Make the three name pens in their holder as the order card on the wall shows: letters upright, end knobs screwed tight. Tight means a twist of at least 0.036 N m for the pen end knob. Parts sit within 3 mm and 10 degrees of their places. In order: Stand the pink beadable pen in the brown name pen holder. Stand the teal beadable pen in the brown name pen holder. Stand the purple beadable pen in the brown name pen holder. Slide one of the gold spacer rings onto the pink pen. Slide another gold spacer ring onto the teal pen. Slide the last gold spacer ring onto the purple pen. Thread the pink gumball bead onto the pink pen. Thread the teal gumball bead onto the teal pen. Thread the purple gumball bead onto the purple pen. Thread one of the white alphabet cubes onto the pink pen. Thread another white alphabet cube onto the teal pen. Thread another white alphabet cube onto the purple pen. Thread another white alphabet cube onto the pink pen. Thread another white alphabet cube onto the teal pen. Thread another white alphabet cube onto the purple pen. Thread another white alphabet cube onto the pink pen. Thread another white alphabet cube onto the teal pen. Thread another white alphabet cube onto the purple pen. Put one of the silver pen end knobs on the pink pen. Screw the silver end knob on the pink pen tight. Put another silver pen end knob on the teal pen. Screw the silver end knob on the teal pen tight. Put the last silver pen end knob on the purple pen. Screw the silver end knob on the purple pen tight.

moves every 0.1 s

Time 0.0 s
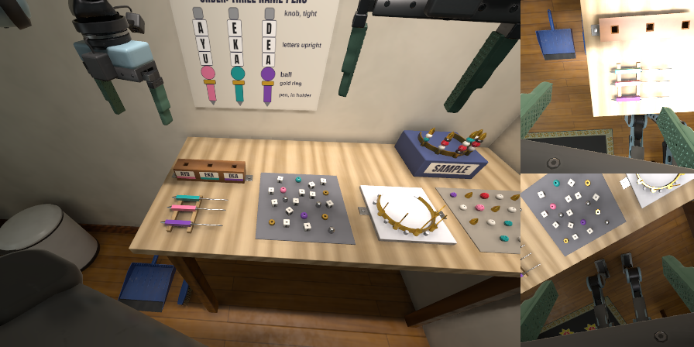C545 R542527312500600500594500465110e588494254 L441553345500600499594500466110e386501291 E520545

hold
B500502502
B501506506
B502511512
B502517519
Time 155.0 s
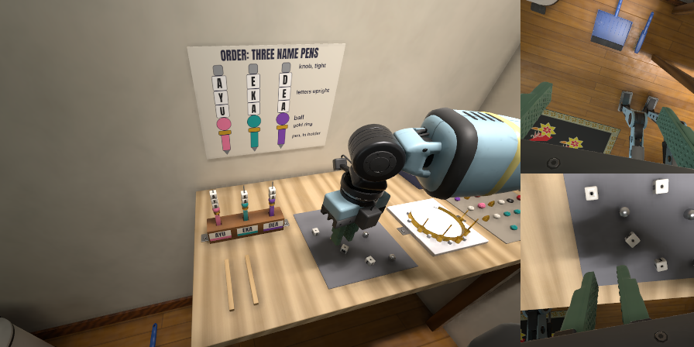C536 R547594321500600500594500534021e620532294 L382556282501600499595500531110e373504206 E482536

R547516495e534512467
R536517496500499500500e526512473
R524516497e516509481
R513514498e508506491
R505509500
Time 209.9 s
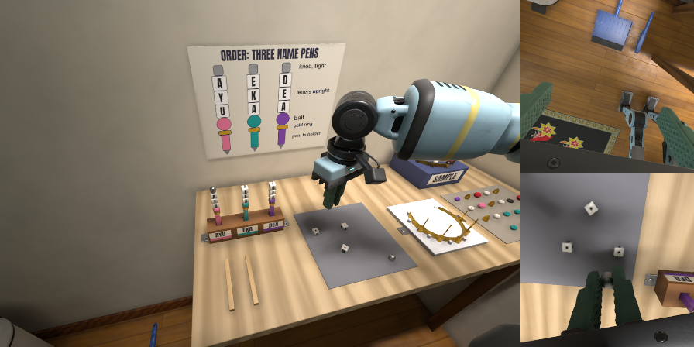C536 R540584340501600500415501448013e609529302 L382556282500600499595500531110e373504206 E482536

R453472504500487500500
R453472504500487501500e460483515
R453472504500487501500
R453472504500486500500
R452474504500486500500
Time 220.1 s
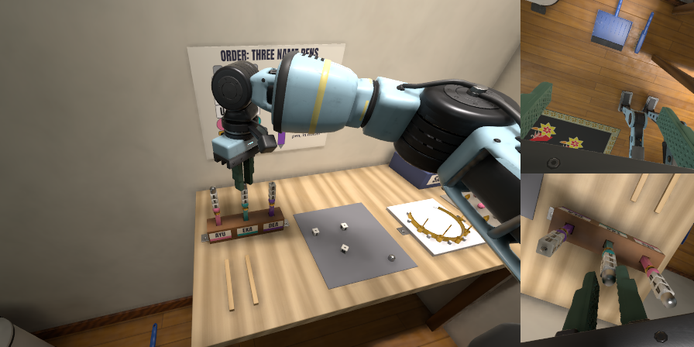C536 R491574344500600500441500419019e562526314 L382556282500600499595500531110e373504206 E482536

R500501500500492500488
R500500500500522500500
R500500500500545500500e500496499
R500500500500556500500
R500500500500558500500e500495499
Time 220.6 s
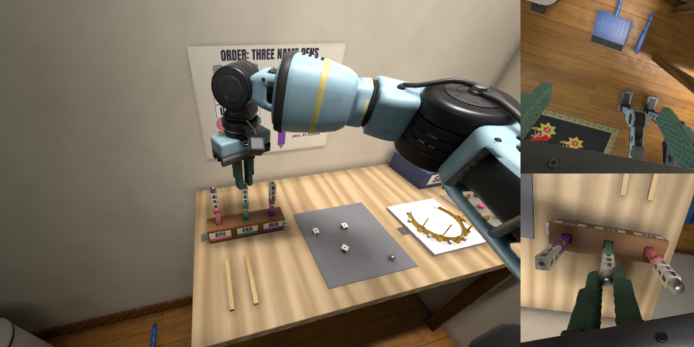C536 R491574344500600500412500453013e562526314 L382556282500600499595500531110e373504206 E482536

R500500500500558500500
R500500500501557500500e501492498
R500500500501557499500
R499500500500558500500
R500500500500558500500e499495499
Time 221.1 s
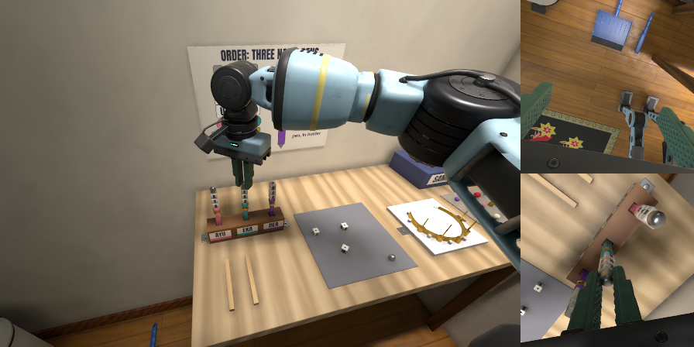C536 R491574344500600500417500556013e562523314 L382556282500600499595500531110e373504206 E482536

R500500500500558500500
R499500500500558500500e499493498
R499501500500558500500
R499500500501557500500e499491497
R500500500500557500500
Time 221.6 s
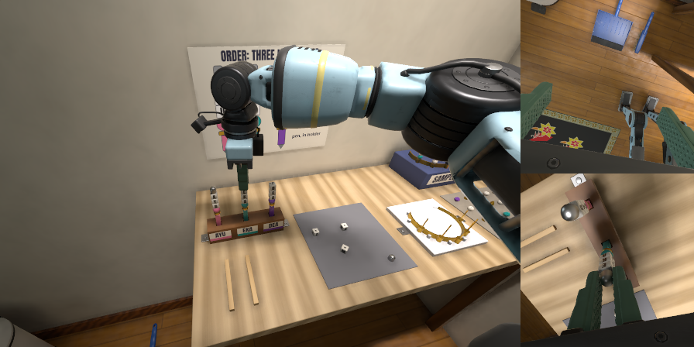C536 R491574344500600500510500599013e561519312 L382556282500600499595500531110e373504206 E482536

R500500500500558500500
R500500500500558500500e499491497
R499500499500557499500
R499500499500557499500
R500500500501558500500e498491497
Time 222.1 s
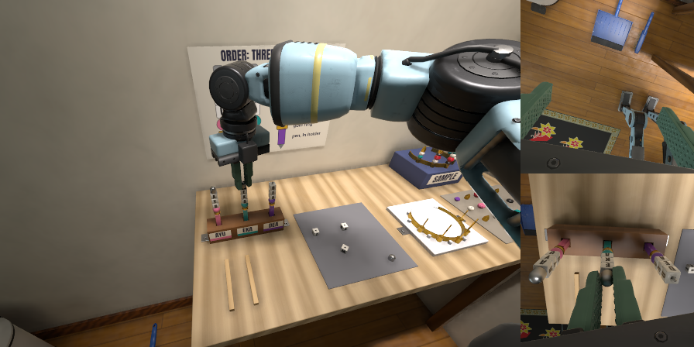C536 R491574344500600500593500538013e560516311 L382556282500600499595500531110e373504206 E482536

R500501500501558500500
R500501500500558500500e497490496
R500501500500558500500
R500501500500557500500
R500501499500557500500e496489495
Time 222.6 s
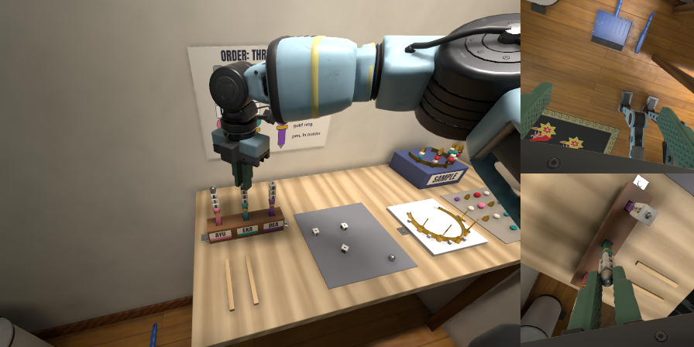C536 R491574344500600500577500436013e559511309 L382556282500600499595500531110e373504206 E482536

R500501499500558500500
R500501500500554499500
R500501500500534499500
hold
hold
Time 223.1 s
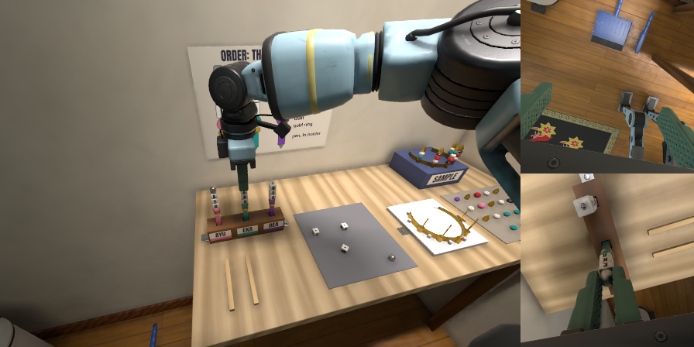C536 R491574344500600500514500401013e558507307 L382556282500600499595500531110e373504206 E482536

hold
R500501500500476500510e501502501
R500501500499452500506
R500500500499443500500
R500500500499442501500e504510505
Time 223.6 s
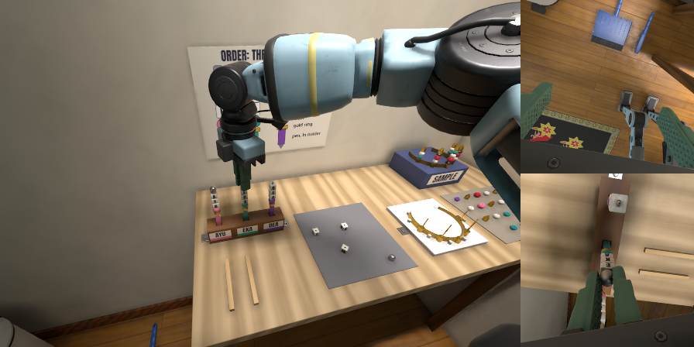C536 R491574344500600500564500423013e559510309 L382556282500600499595500531110e373504206 E482536

R500500500500441501500
R500500500500442501500e504509504
R500500500500442500500
R500500501500442500500e502508503
R500500501500443500500
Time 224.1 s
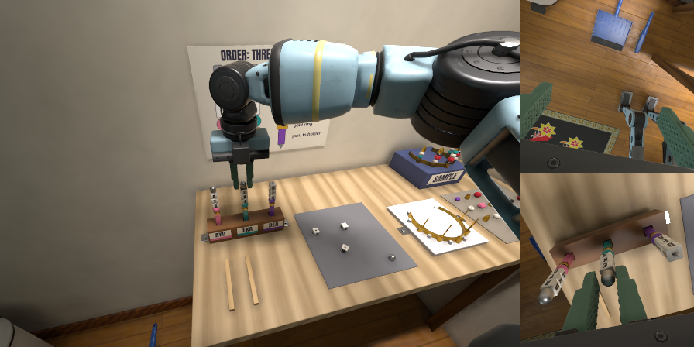C536 R491574343500600500598500522019e560515311 L382556282500600499595500531110e373504206 E482536

R500500500500443500500e502508503
R500500500499442500500
R500500500499442500500e501507502
R500500500500442500500
R500500500500443500500e501507502
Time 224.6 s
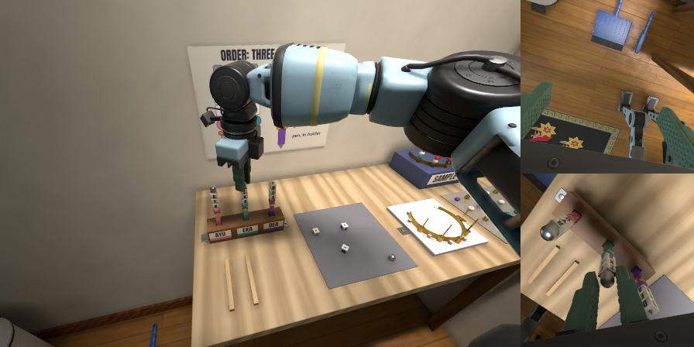C536 R491574344500600500526500596019e561519312 L382556282500600499595500531110e373504206 E482536

R500500500500443500500
R500500500500442500500e501504501
R500500500500442500500
R499499500500442501500
R500500500499443500500e499507502
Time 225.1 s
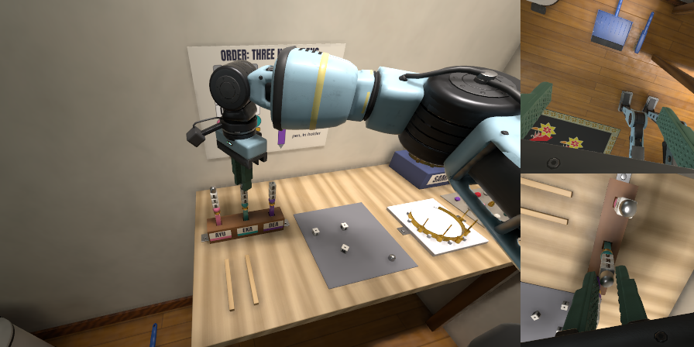C536 R491574344500600500428499569019e562523313 L382556282500600499595500531110e373504206 E482536

R500501500500443500500
R499500500500442500500e499504501
R500500500500442500500
R500500500500442500500e500504501
R500501500499443500500
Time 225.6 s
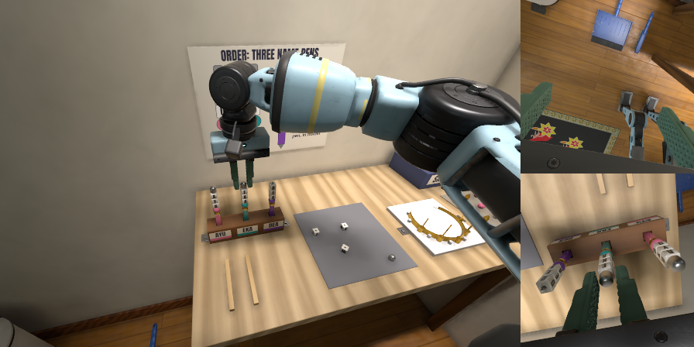C536 R491574344500600500405500469019e562526314 L382556282500600499595500531110e373504206 E482536

R500500500500442501500e501503501
R500500500500446501500
R500499500500467500500
R500500500500492500488
R500500500500522500500e501496499
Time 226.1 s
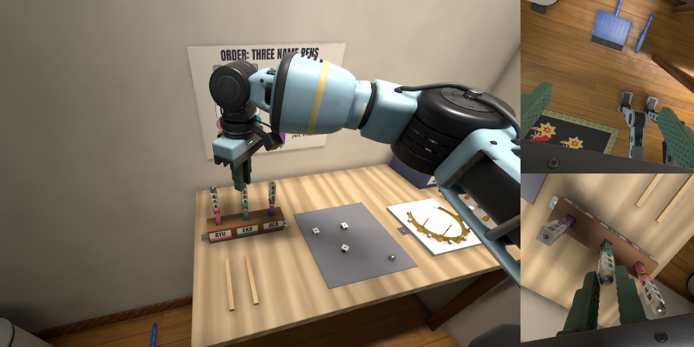C536 R491574343500600500449500414013e562527314 L382556282500600499595500531110e373504206 E482536

R501500500500546500500
R500500500500556500500
R500500500500557500500e499494499
R500500500500557500500
R500500500500558500500e499495499
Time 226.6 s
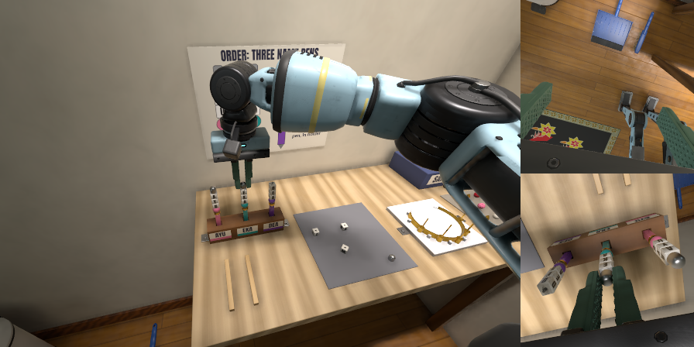C536 R491574344500600501400500494013e562525314 L382556282500600499595500531110e373504206 E482536

R500500500500558500500
R500500500500558500500e500492498
R500500500500558500500
R500500500500557500500
R500501500500557500500e499493498
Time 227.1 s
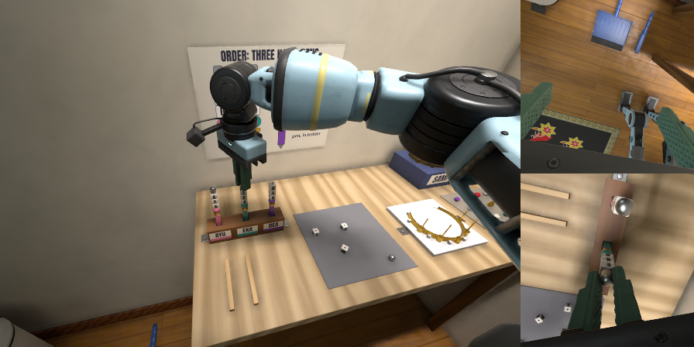C536 R491574344500600501448499585013e562522313 L382556282500600499595500531110e373504206 E482536

R500500500499558500500
R500500499499558500500
R500500499500558500500e498493498
R500500499500557499500
R500500500500557500500e498491497
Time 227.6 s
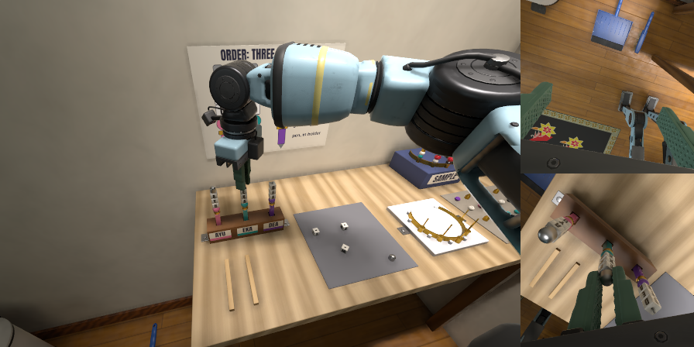C536 R491574343500600501551499586013e561518312 L382556282500600499595500531110e373504206 E482536

R500500500500558500500
R500500500500558500500
R500500500500558500500e498492497
R500501500500558500500
R500501500500557500500e497490496
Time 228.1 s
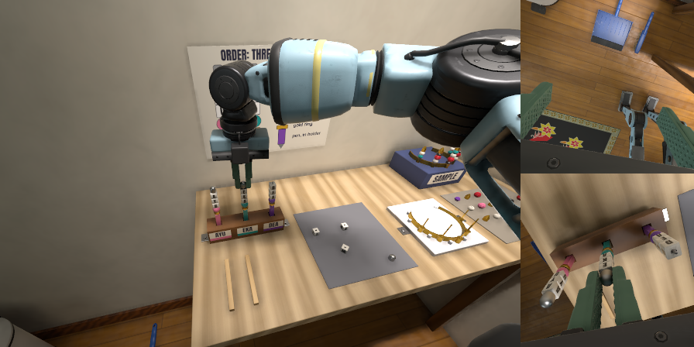C536 R491574344500600500600500495013e560514310 L382556282500600499595500531110e373504206 E482536

R500501500500558500500
R500501500500558500500
R500501500500557500500e496489495
R500501500500558500500
R500501499500554499500
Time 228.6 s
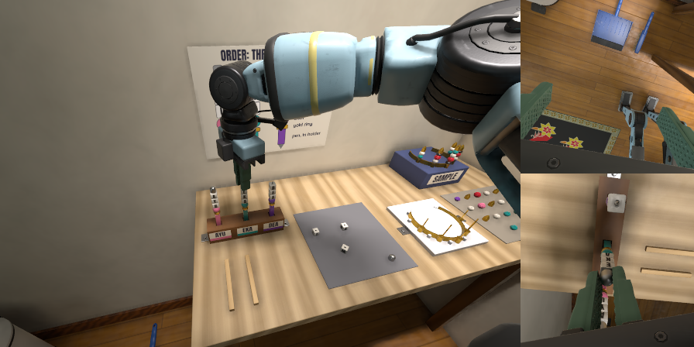C536 R491574344499600500543501410013e558508308 L382556282500600499595500531110e373504206 E482536

R500501499500534499500
hold
hold
hold
R500501500500476500510e501503502
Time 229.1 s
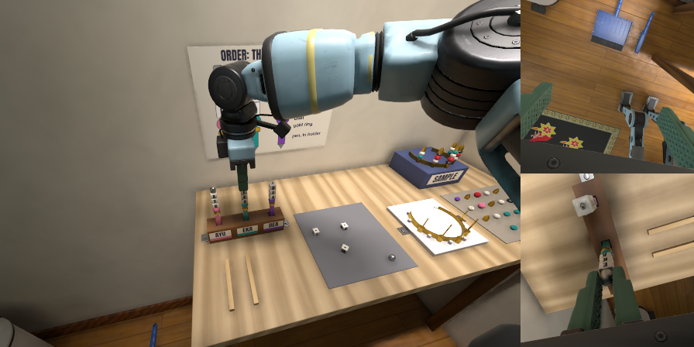C536 R491574344500600501514501401013e558507307 L382556282500600499595500531110e373504206 E482536

R500501500499452500506
R500500500499443500500e504509504
R500499501500442501500
R500499500500442501500
R500500500500443500500e503509504
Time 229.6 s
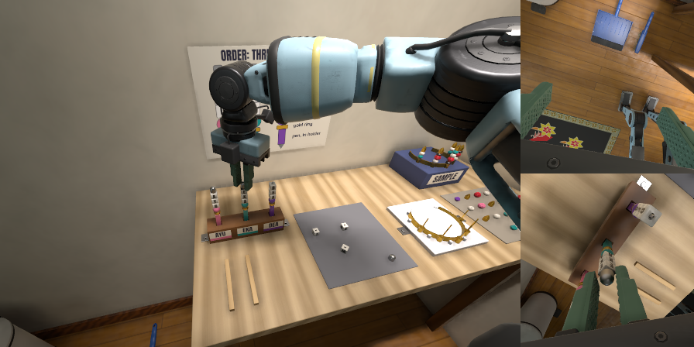C536 R491574344499600501591501458019e560512310 L382556282500600499595500531110e373504206 E482536

R500500500500443500500
R500500500500442500500e501507503
R500501501499442500500
R500500501499442500500e501509503
R500500500500443500500
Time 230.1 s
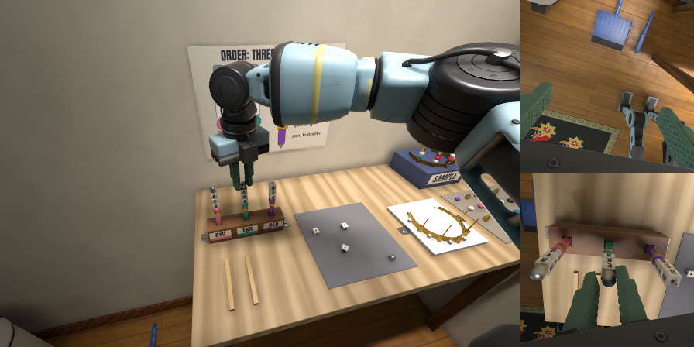C536 R491574344500600500580500561019e561517312 L382556282500600499595500531110e373504206 E482536

R500499500500442500500e501506502
R500500500500442500500
R500500500500443500500e501507502
R500500500500443500500
R500500500500442500500e500506502
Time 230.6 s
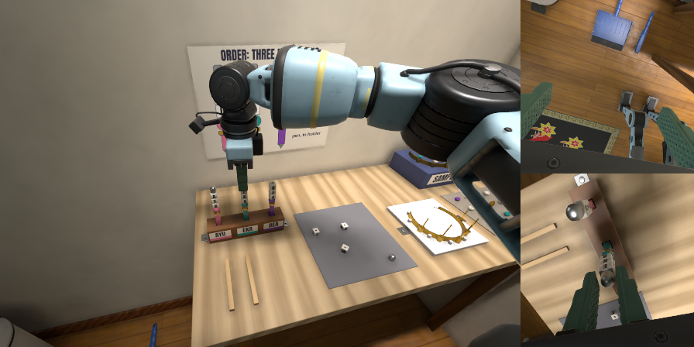C536 R491574344500600500484500599019e561521313 L382556282500600499595500531110e373504206 E482536

R500500500500442500500
R500500500499442500500e500504501
R500501500499443500500
R500500500500443501500e502504501
R500500500500442501500
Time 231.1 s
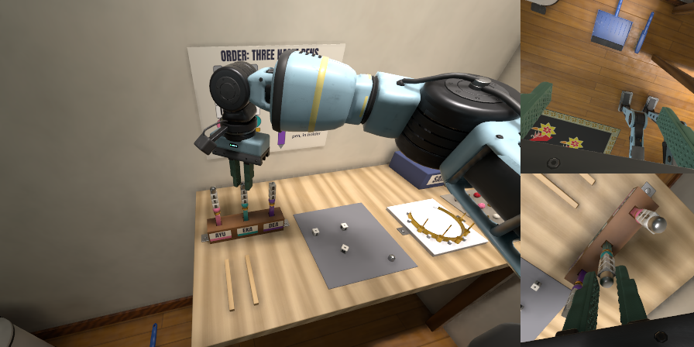C536 R491574344500600500405500533019e562524314 L382556282500600499595500531110e373504206 E482536

R500499500500442500500
R500500500500443500500e499504501
R499500500500443500500
R500500500500443500500e499504501
R500500500500446500500
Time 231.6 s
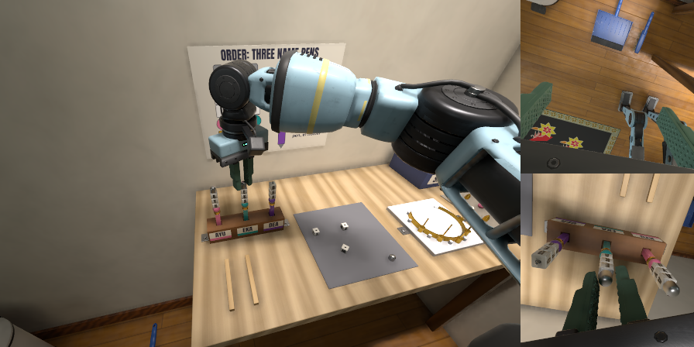C536 R491574343500600500427500432019e561526314 L382556282500600499595500531110e373504206 E482536

R500500500500466500500
R500501500500492500488
R500500500500522500500e501496499
R500500500500545500500
R500499500500556500500e501492498
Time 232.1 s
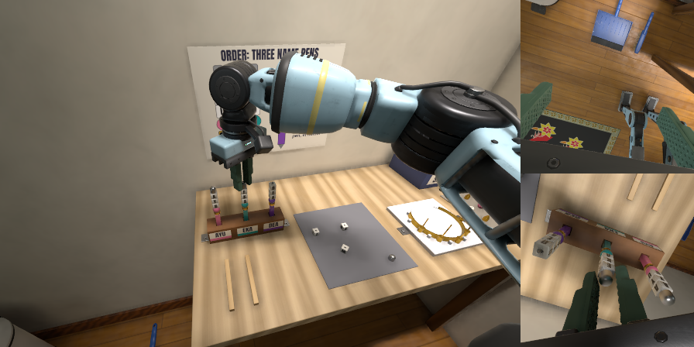C536 R491574344500600500424500435019e562527314 L382556282500600499595500531110e373504206 E482536

R500501500500557500500
R500500500501557500500
R500500500500558500500e500495499
R500500500500558500500
R500500500500558500500e500493498
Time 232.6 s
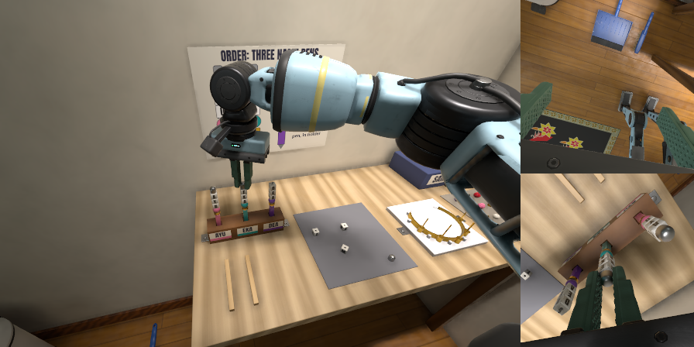C536 R491574344500600500407500537013e562524314 L382556282500600499595500531110e373504206 E482536

R500500500500557500500
R500500500500557499500
R500500500500558499500e498493498
R500500499500558500500
R500500499500558500500e500493498
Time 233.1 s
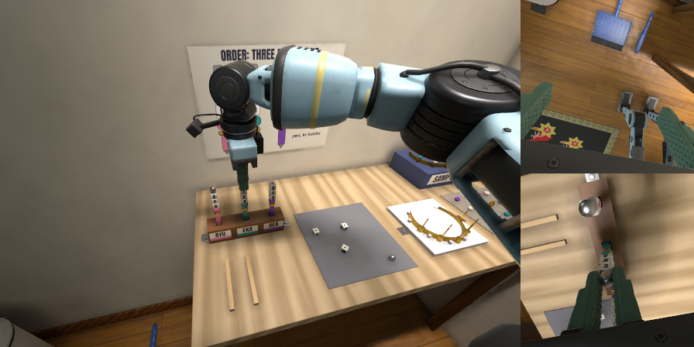C536 R491574344500600501489499599013e561521313 L382556282500600499595500531110e373504206 E482536

R500500500500557500500
R500500500500558500500e498493498
R500500500500558500500
R500500500500557500500e498491497
R500500500500557500500
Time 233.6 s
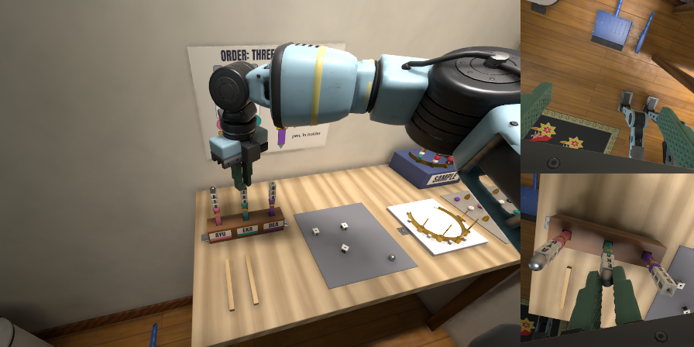C536 R491574344500600501582499557013e561517312 L382556282500600499595500531110e373504206 E482536

R500500499500558500500e498492497
R500500499500558500500
R500500500500557500500e498491496
R500500500500557500500
R500500500500558500500e497490496
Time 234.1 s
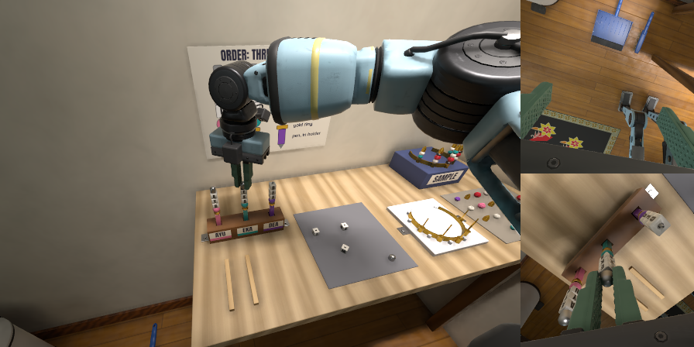C536 R491574344500600500589500454013e559512310 L382556282500600499595500531110e373504206 E482536

R500500500500558500500
R500500500500558500500e496489495
R500500500500554499500
R500500500500533499500
R500500499500512500500
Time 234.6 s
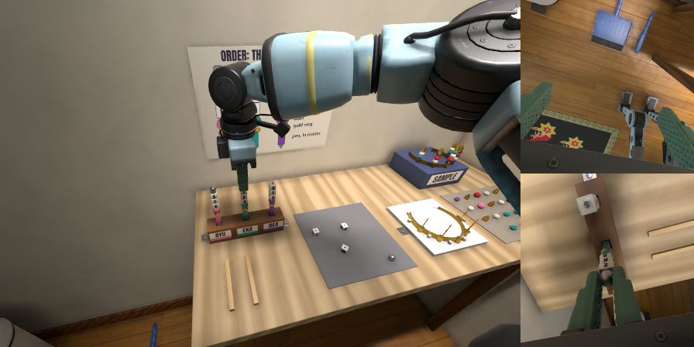C536 R490574344500600500516500401013e557508308 L382556282500600499595500531110e373504206 E482536

hold
R501500500
hold
hold
hold
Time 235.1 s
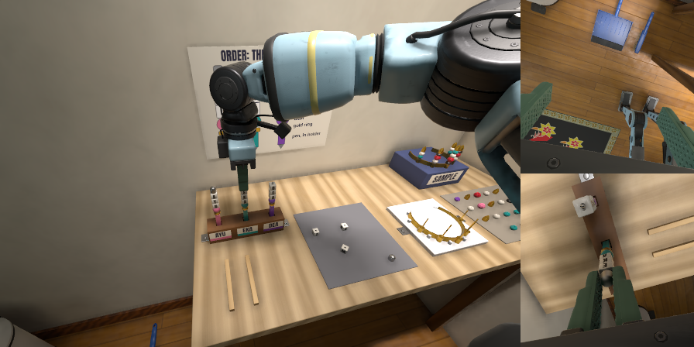C536 R491574344500600500514500401013e558508308 L382556282500600499595500531110e373504206 E482536

R500500500500476500510
R500500500500452500506e502508504
R500500500500443500500
R500500500500442500500e503509504
R500500500499442500500
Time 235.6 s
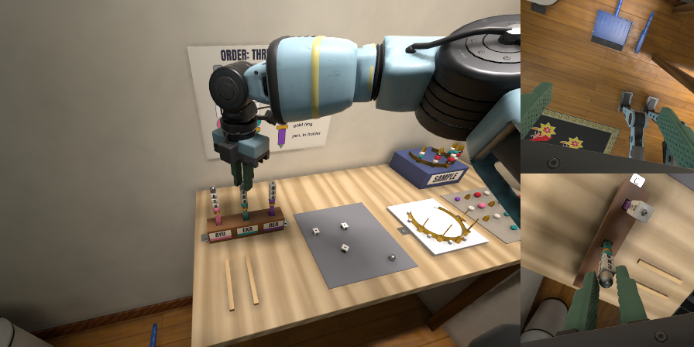C536 R491574344500600500586500449019e559511309 L382556282500600499595500531110e373504206 E482536

R500500500499442500500e501509504
R500500500500443500500
R500500500500443501500e503507503
R500500500499442500500
R500500500500442500500
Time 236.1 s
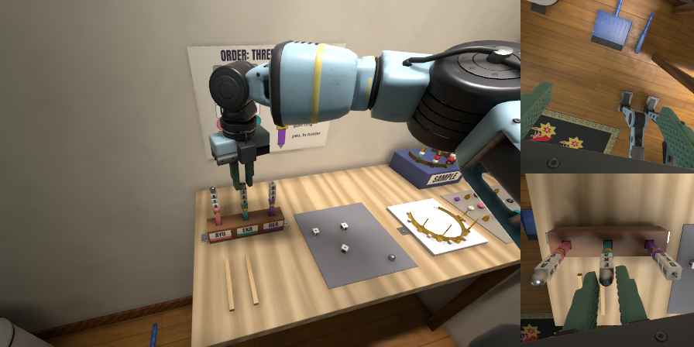C536 R491574344500600500585500552019e561516311 L382556282500600499595500531110e373504206 E482536

R500501500500442500500e502507502
R500500500500443500500
R500499500500443500500e501506502
R500500500499443500500
R500500500500442500500e499505502
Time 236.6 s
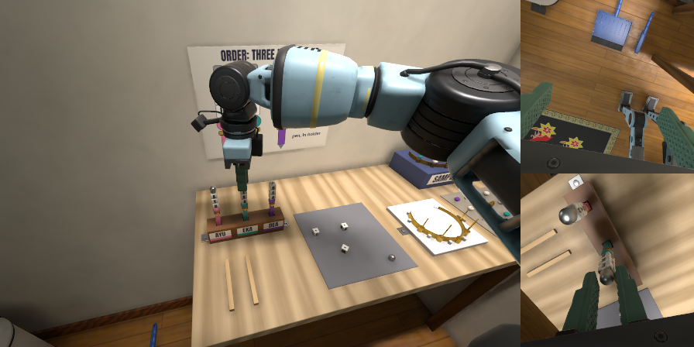C536 R491574344500600500495500600019e561520313 L382556282500600499595500531110e373503206 E482536

R500501500500442500500
R500499500500443500500e502505501
R500500500499443500500
R500500500499442500500e500505501
R500501501500442501500
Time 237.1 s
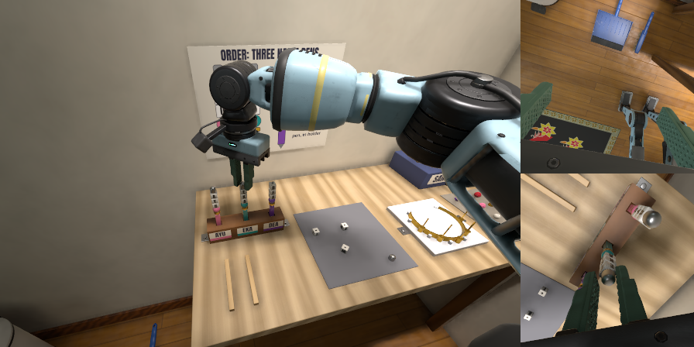C536 R491574343500600500409500542019e561523314 L382556282500600499595500531110e373503206 E482536

R499499500500443501500e501504501
R500500500500443500500
R500500500500442500500e500505501
R500501500500442500500
R500500500500442500500e499503501
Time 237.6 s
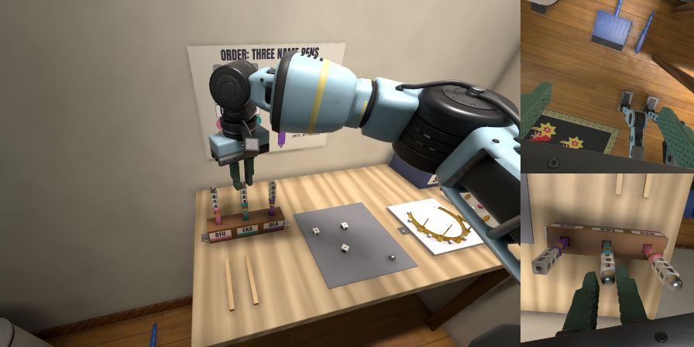C536 R491574344500600500420500440019e562527314 L382556282500600499595500531110e373504206 E482536

R500500500500446500500
R500500500500466500500
R500501500500492500488
R500499500500523500500e500496499
R500499500500548500500
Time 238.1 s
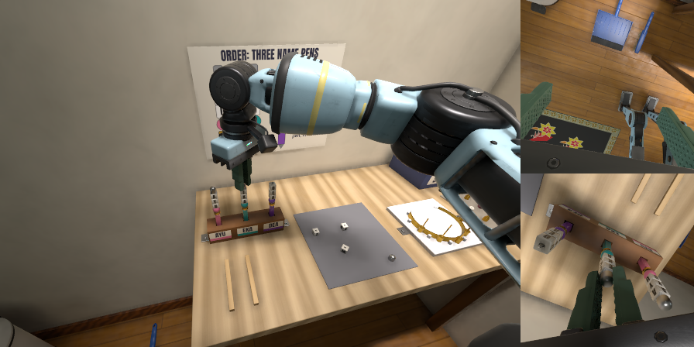C536 R491574344500600500431500428013e562527314 L382556282500600499595500531110e373503206 E482536

R500500500500558500500e499494499
R500500500500560500500
R500500500500560500500
R500500500500560500500e499494499
R500500500500559500500
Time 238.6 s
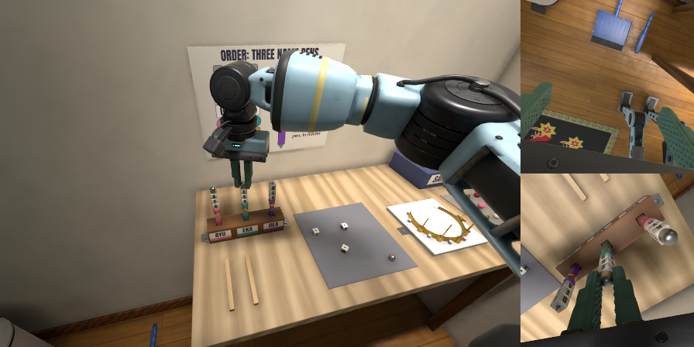C536 R491574344500600500405500531013e562525314 L382556282500600499595500531110e373504206 E482536

R500500499500559500500e501493498
R500500499500560500500
R500500500500560500500e500493498
R500500500500560500500
R500500500500560499500
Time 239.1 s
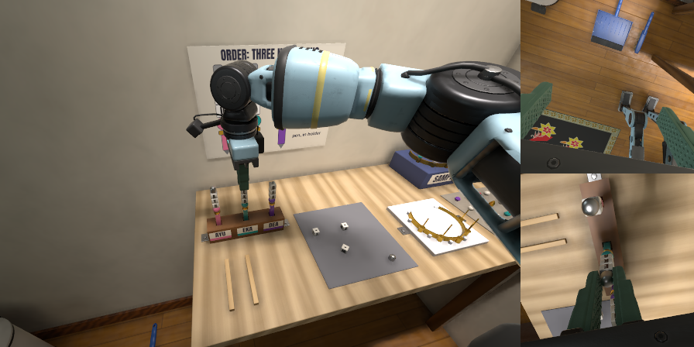C536 R491574344500600501487499599013e562521313 L382556282500600499595500531110e373503206 E482536

R500500500500560499500e498491497
R500500500500560500500
R500500499500560500500
R500500499500559500500e498491497
R500500500500559500500
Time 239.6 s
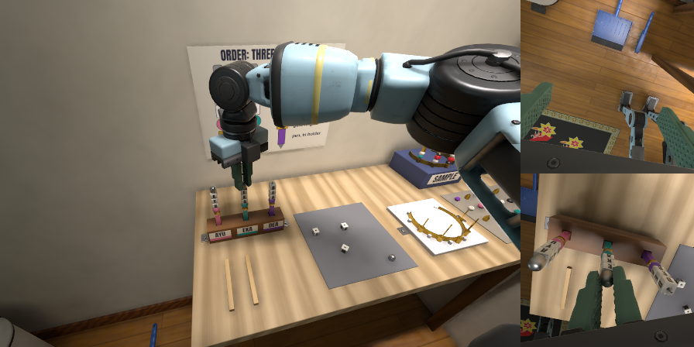C536 R491574344500600501583499555013e561517312 L382556282500600499595500531110e373503206 E482536

R500500500500560500500
R500500500500560500500e498492497
R500500500500560500500
R500500500500560500500e497490496
R500500500500560500500
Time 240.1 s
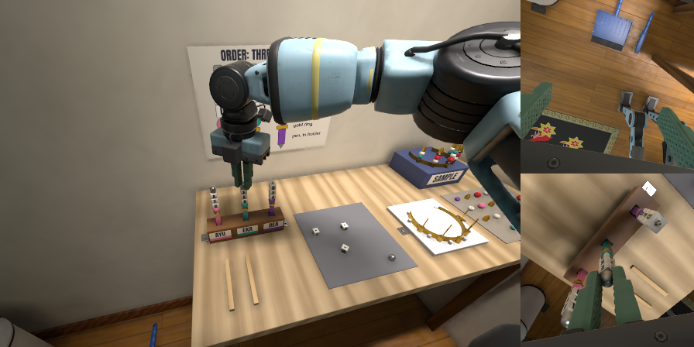C536 R491574344500600500586500449013e560513310 L382556282500600499595500531110e373503206 E482536

R499500500501560500500e496489495
R500500500501558499500
R500500500500546500500
R500500500500531500500
R500500500500519500500e498494497
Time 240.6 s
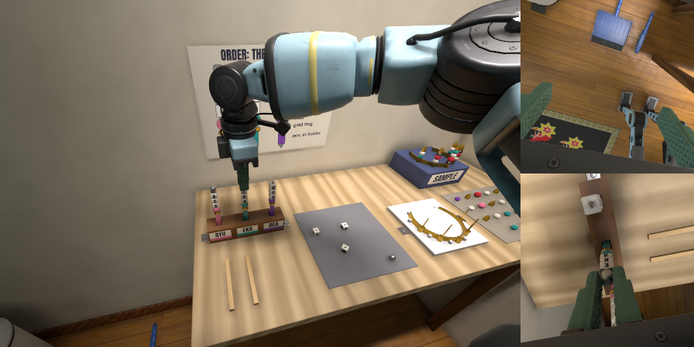C536 R491574344500600500521500402013e558509308 L382556282500600499595500531110e373504206 E482536

R500500500500511500500
R500500500500505500500
hold
hold
R500500500500500500510
